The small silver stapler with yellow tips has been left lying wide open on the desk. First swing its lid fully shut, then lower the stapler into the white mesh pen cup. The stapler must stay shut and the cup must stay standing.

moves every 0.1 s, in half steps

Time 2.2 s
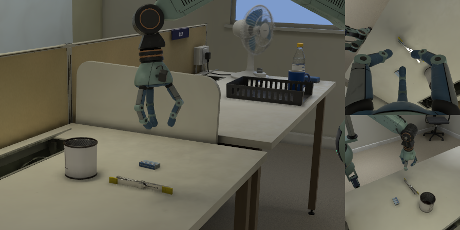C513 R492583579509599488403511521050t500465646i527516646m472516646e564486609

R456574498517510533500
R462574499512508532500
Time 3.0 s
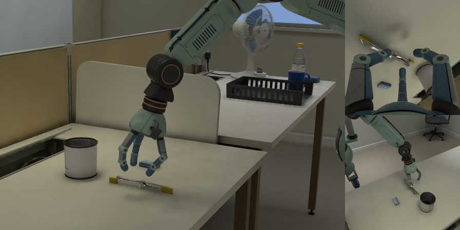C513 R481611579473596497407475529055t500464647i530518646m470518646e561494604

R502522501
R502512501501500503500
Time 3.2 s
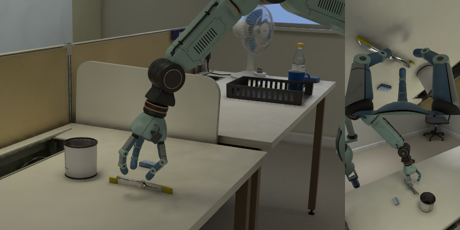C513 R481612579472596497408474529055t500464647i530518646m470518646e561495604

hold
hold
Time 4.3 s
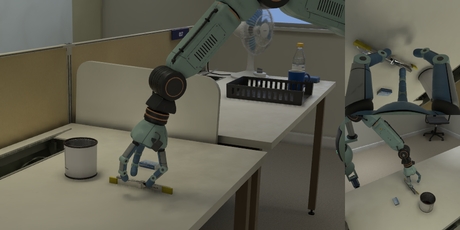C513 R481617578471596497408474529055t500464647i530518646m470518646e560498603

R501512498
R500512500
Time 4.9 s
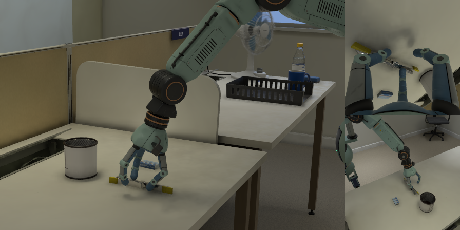C513 R481619578471596497408473529055t500464647i530518646m469518646e559500603

hold
hold
hold
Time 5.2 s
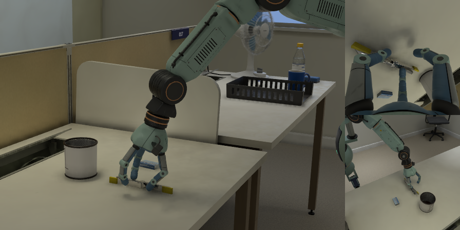C513 R481619578471596497408473529055t500464647i530518646m469518647e559500603

hold
R500504500500494500500m499500501
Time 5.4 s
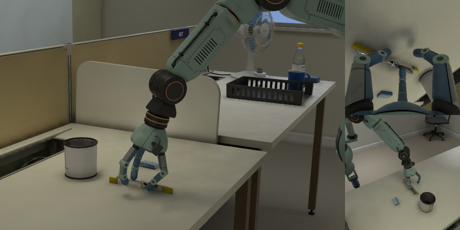C513 R481619578471596497408473528055t500464647i530518646m469518647e559500603

R502506501501488498500
R506508502502478497500m499501501
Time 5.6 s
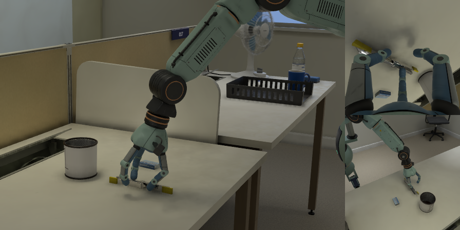C513 R482619578472596496406474523055t500464647i530518646m469517647e559500603

R509508504502466497500
R512508508506454494500m498501501
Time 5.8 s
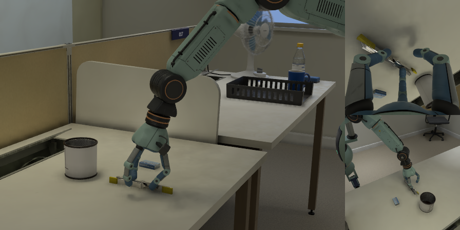C513 R483619578474596494404474508055t500464647i530518646m470518647e559499604

R512508510509446494500
R512508510511440495500
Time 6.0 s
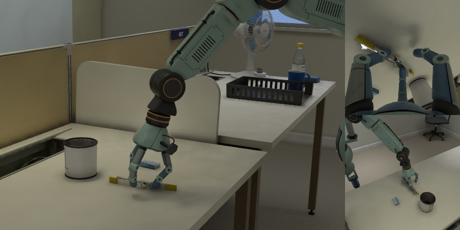C513 R484619580477597493404476488055t500464647i530518646m470518646e559499605

R514508512511436495500m497501501
R513508513512436496500
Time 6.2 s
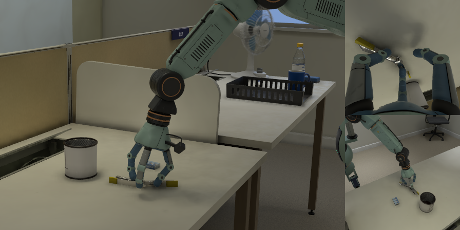C513 R486619581480598492409478464055t500464647i530518646m469518646e559499606

R509508515512438496500
R508508517511438498500
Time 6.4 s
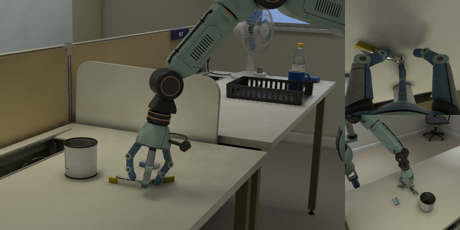C513 R487620582482598492420481443056t500464647i530518646m469518646e559499607

R507508519512438500500
R505508518512436500500
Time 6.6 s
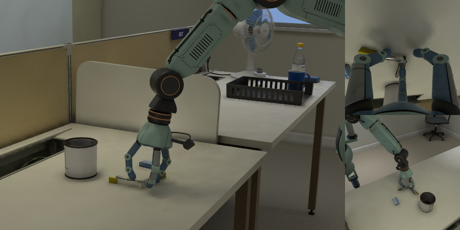C513 R488620585483598493435483425056t500464647i530518646m468518646e559498608

R502506518509438501500
R501506520506436502500
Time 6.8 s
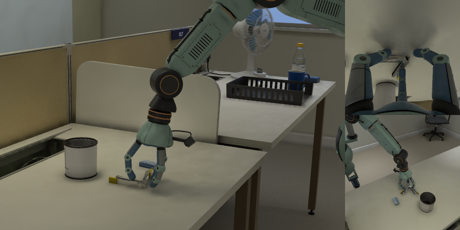C513 R488620586484598491455485412056t500464647i530518646m468518647e559498609

R498506521506436502500
R495506518506436502500
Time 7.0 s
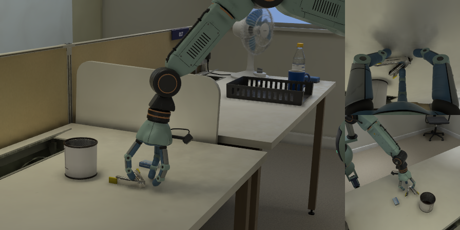C513 R487620589484598490477486404057t500464647i530518646m467518647e558498611

R493506517503436502500
R492506519502436501500m501500500
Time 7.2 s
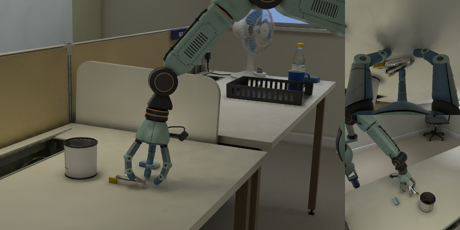C513 R486620590486598487501487401057t500464647i530518646m467518647e558499613

R489506517502438501500
R487506516502438501500
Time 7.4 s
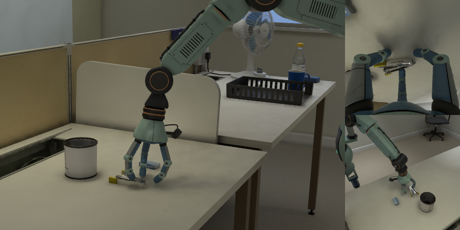C513 R485620592488598484524487404057t500464647i530518646m467518647e557501615

R487506513503438499500m502501500
R488506511503442499500m503500500
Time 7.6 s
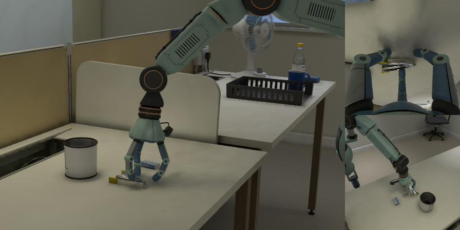C513 R484620593492598483545488411057t500464647i530518646m467518646e556503616

R487506508501446498500
R488506507501452498500m504501501
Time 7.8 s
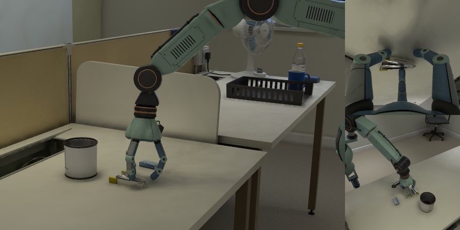C513 R482620594495598481560488421057t500464647i530518646m467518646e555507617

R489506505501458498500
R493506503501470498500m504501501
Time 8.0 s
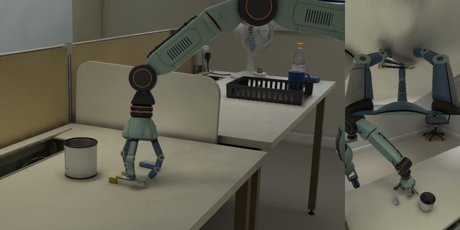C513 R481620595498598481571488431056t500464647i530518646m467518647e554510617

R496506502501480498500
R500502500m505501500
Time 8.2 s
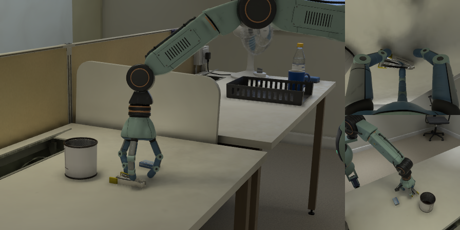C513 R480620595499598480575487435056t500464647i530518646m468518647e554512618

R500496500
R500488500
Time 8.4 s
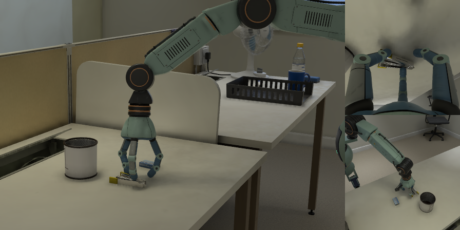C513 R481619595500598481575487435054t500464647i530518646m471519647e554512618

R500482500502498501500m500500499
R501486498m498499500
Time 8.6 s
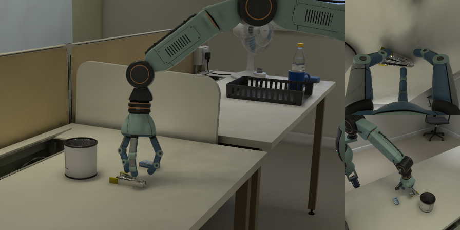C513 R481617595499598481575488435054t500464647i530518646m472519647e554510617

R501496498500500500500m497499500
hold
hold
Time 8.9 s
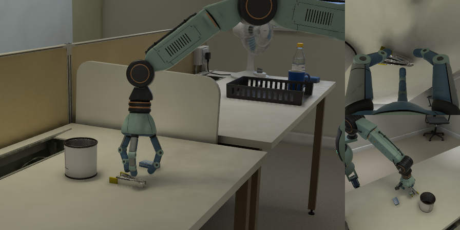C513 R481617595499598481575488435055t500464647i530518646m470518647e554509617

R490494501503500502500t500495500i506503501m494503500
R480488501508500505500t500490500i510506501m490506500
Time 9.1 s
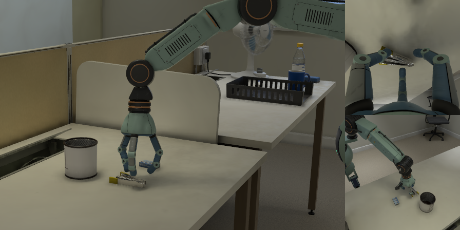C513 R480617595499598482575489435057t500463647i531518646m468518647e554510617

R476486501516498513500i509505500
R475488498523498520500
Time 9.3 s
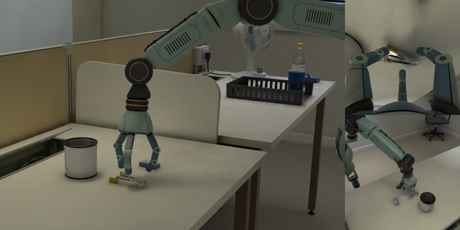C513 R477615595495599487576496435072t500456647i538522647m462522647e555509616

R478490497528498523500
R481494497530498524500
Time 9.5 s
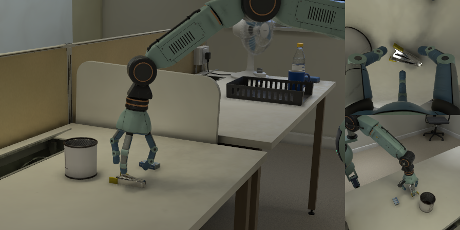C513 R474614595486599497576509436076t500454647i540523647m460523647e556506612

R484498499530498524500
R487498498530498524500
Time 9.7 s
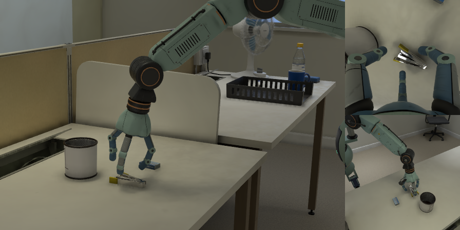C513 R472614595477597507576522438077t500454647i540523646m460523647e557504609

R489500498529498521500
R488502497528498523500
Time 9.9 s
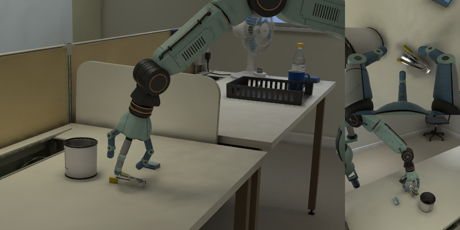C513 R471613596470594517574534442077t500454647i540523646m460523647e557504606

R488506497530498524500
R489510498526498522500
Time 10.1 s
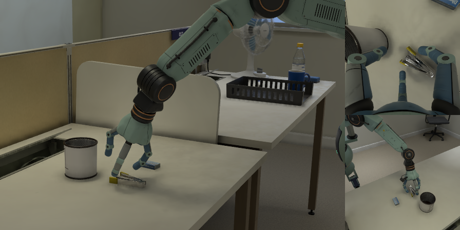C513 R469614595461588526571547447077t500454647i540523646m460523647e558505602

R489518498517498514500
R489524498510500507500
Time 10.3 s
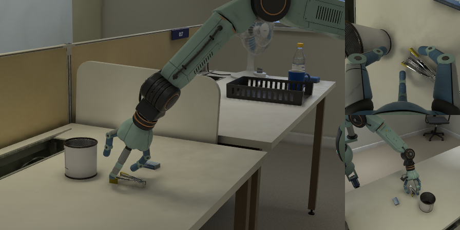C513 R468615595456584531568554451077t500454647i540523646m460523647e558507600

R493522500
R497514501
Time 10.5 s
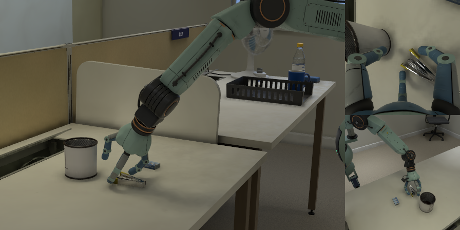C513 R467618595455583533568556452077t500454647i540523646m460523647e557510599

R501506503
hold
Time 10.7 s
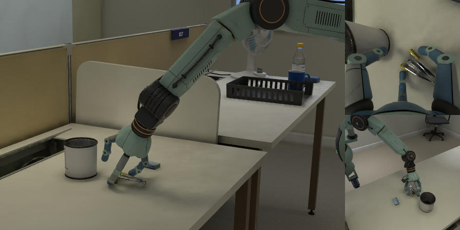C513 R467618595455583533568556452077t500454647i540523646m460523647e557511599

R500500500
hold
Rt500506500i495497500m505497500
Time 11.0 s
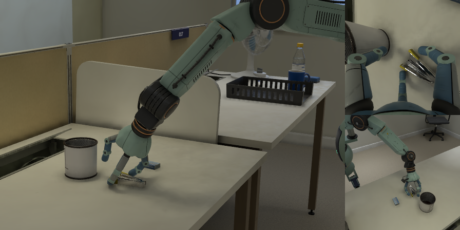C513 R467618595455583533567556452077t500454647i540523646m460523647e557511599

R499502502t500512500i490494500m510494500
R498502503t500512500i490494500m510494500
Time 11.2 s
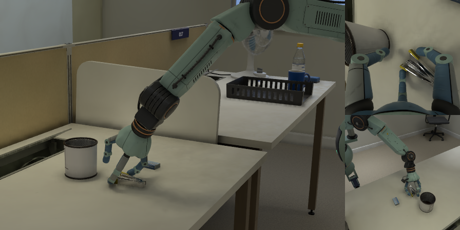C513 R466619596455583533567556452062t500462647i534520647m465520647e557511599

R496502502500498500500t500512500i490494500m511494500
R496502502t500503499i497498499m504498499
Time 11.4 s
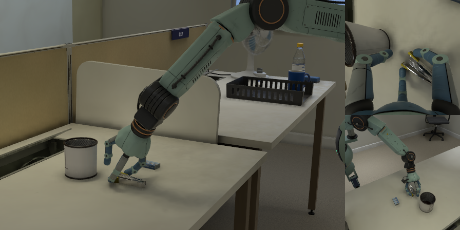C513 R466619596455583533568556452050t500469647i529517647m471517647e557511600

R496502502t500506498i492496498m508495497
R496504502t500501500i499500500m502499500
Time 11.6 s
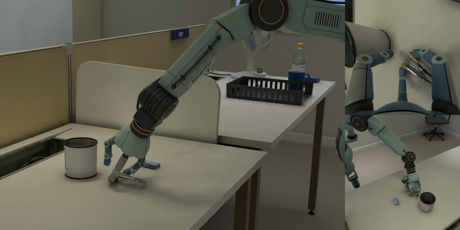C513 R466619596455583533568556452045t500470645i527516646m473515646e557512600

R498504503t500504499i495497499m505497499
Rt500505499i493496498m508496498
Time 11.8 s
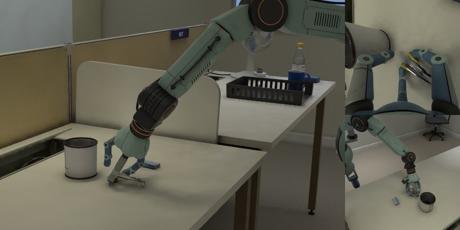C513 R465619597455583533568556452043t500472645i527515646m474514646e557512600

R499502502499498502500
Rt500504499i493497498m507497498
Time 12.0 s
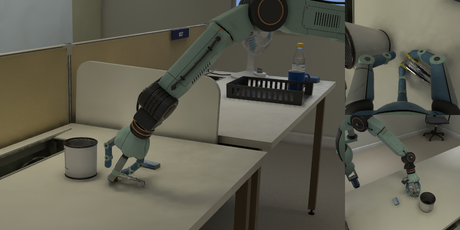C513 R465620597454583532568556453036t500475645i524513645m477512645e557512600

R500502500500500500500t500503500i494498499m506498499
Rt500495502i501502502m497503502
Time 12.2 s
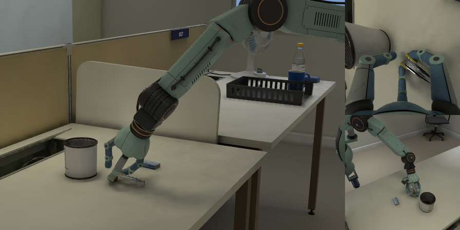C513 R465620597454583532568556453034t500477645i523512645m478512645e557512600

R501502498i502503502m496504502
Ri502503502
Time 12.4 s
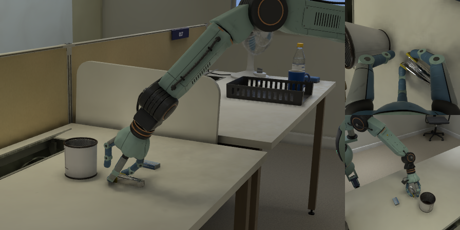C513 R465620596454583532568556453043t500472646i526514647m473514647e557512600

R500502500m499503501
hold
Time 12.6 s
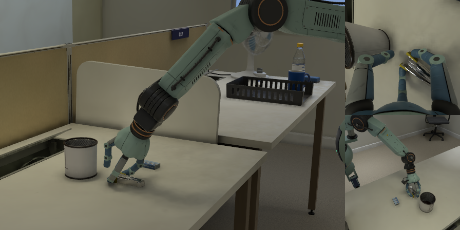C513 R465620596454583532568556453045t500471646i527515648m473516647e557512600

Rm501501500
Ri498501500m502501500
hold
R500496500i497501499m503500499
R501490498
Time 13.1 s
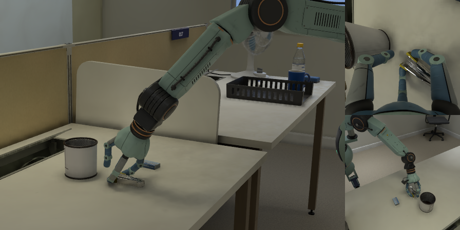C513 R465620597454583532568556453045t500471646i527516648m473516647e557512600

R504478498i497500499m503499499
R505466496m503499499
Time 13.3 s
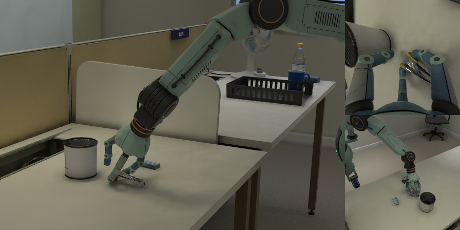C513 R466618596454583532568556453044t500471646i526516647m473516647e557510600

R509454494i497499499m504499499
R515450491
